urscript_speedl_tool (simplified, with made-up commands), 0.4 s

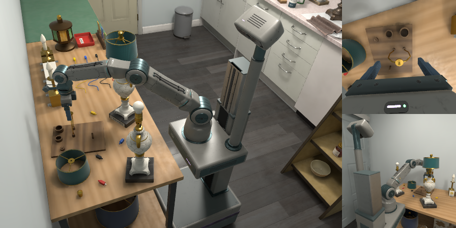R -464 1031 1136, -2 100 -1, -23 0 97, 105. Base. Camera 1204, 4 67 74, 100 -5 0

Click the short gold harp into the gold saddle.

speedl(in_tool([-0.007, 0.001, 0.136, 0.01, 0.05, 0.00]), a=5)
rq_move(12)
set_base([0.000, 0.000, 0.000])
